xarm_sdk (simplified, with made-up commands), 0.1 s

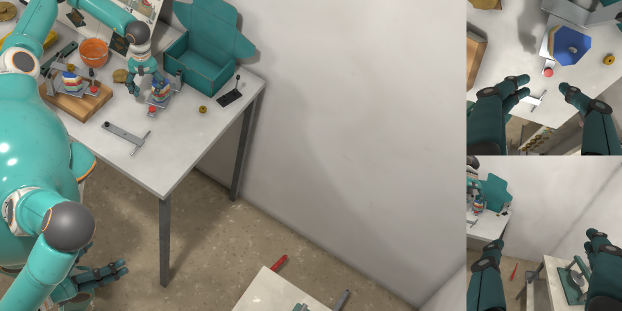R 155 -370 347, 90 42 -9, 40 -76 52, 126, tips 0 -75 146, 12 74 147, -12 74 147. L 401 276 109, 5 -12 -99, 94 -33 9, 46, tips 0 32 146, 12 -31 147, -12 -31 147. Base. Camera 143 -971 1629, 25 51 -83, 95 -31 10
right.set_servo_cartesian([154.7, -370.0, 347.1, 100.0, -58.4, 106.3])
right.set_gripper_position(850)
right.move_thumb(0.0, -74.9, 145.6)
right.move_index(11.5, 73.6, 146.7)
right.move_middle(-11.5, 73.6, 146.7)
left.set_servo_cartesian([401.2, 276.0, 108.7, 174.7, 5.6, 69.9])
left.set_gripper_position(308)
left.move_thumb(0.0, 32.1, 146.0)
left.move_index(11.5, -30.6, 147.0)
left.move_middle(-11.5, -30.7, 146.6)
base.move(0.0, 0.0, 0.0)

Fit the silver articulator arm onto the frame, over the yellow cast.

right.set_servo_cartesian([154.9, -370.2, 346.9, 100.0, -58.4, 106.3])
left.set_servo_cartesian([391.5, 272.1, 122.5, 172.4, 0.4, 56.3])
left.set_gripper_position(311)
left.move_thumb(0.0, 32.4, 146.0)
left.move_index(11.5, -30.9, 147.0)
left.move_middle(-11.5, -31.0, 146.6)
